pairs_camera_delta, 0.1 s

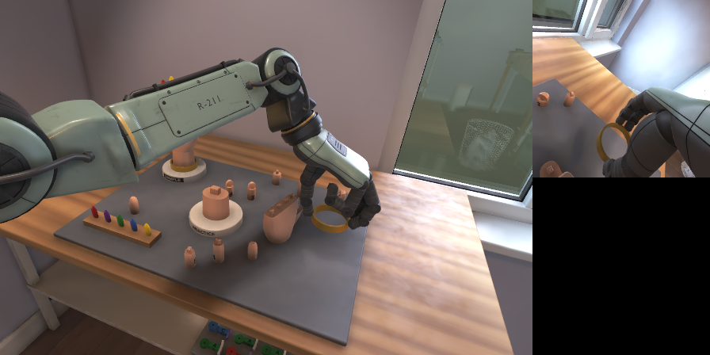R 120 63 579, -5 85 52, 97 17 -18, 62, tips 20 14 149, 31 95 150, 8 95 150, -13 49 71. Base. Camera 1206, 6 -85 -52

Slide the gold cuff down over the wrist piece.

position x=-34 y=-32 z=-6 rotation rx=+0.6 ry=-9.0 rz=-5.4 grip=-15 thumb thumb_x=+1 thumb_y=+16 thumb_z=-1 index index_x=-1 index_y=-8 index_z=-1 middle middle_x=+0 middle_y=-8 middle_z=-1 ring ring_x=+0 ring_y=+1 ring_z=-1
